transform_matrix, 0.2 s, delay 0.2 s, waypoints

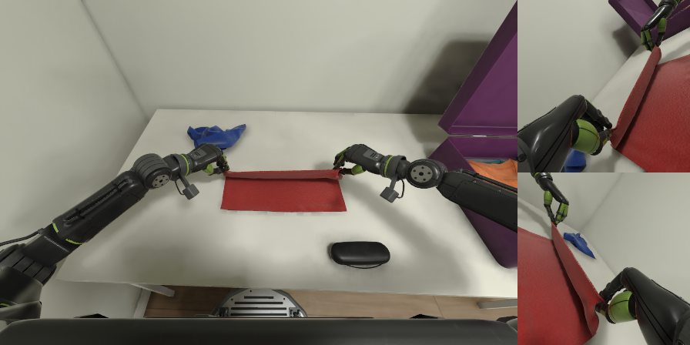R 492 -255 101, 32 27 -91, 67 61 42, 0, tips 15 38 125, 21 50 126, 7 50 126, -13 47 122, -28 49 109. L 494 114 99, 30 -28 -91, -68 61 -41, 0, tips 16 -40 122, 22 -53 127, 5 -39 121, -12 -47 122, -28 -49 110. Base. Head 0 52. Camera 97 -1 586, 62 0 -79, 0 -100 0
right matrix: -0.668 0.670 0.323 0.492 0.744 0.613 0.266 -0.255 -0.019 0.418 -0.908 0.101; gripper: 0.000; thumb: 0.015 0.038 0.125; index: 0.021 0.050 0.126; middle: 0.007 0.050 0.126; ring: -0.013 0.047 0.122; little: -0.028 0.049 0.109
left matrix: -0.670 -0.680 0.298 0.494 -0.742 0.607 -0.283 0.114 0.012 -0.411 -0.912 0.099; gripper: 0.000; thumb: 0.016 -0.040 0.122; index: 0.022 -0.053 0.127; middle: 0.005 -0.039 0.121; ring: -0.012 -0.047 0.122; little: -0.028 -0.049 0.110
base: 0.000 0.000 0.000
head: 0.001 0.906

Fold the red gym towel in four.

right matrix: -0.665 0.676 0.317 0.445 0.747 0.613 0.259 -0.254 -0.019 0.409 -0.913 0.079; thumb: 0.020 0.078 0.102; index: 0.018 0.027 0.114; middle: 0.005 0.037 0.119; little: -0.028 0.050 0.109
left matrix: -0.671 -0.682 0.290 0.450 -0.741 0.613 -0.274 0.114 0.009 -0.399 -0.917 0.079; thumb: 0.020 -0.068 0.106; index: 0.018 -0.027 0.113; middle: 0.005 -0.036 0.120; ring: -0.012 -0.048 0.122
base: 0.000 0.001 0.000
head: -0.001 0.907
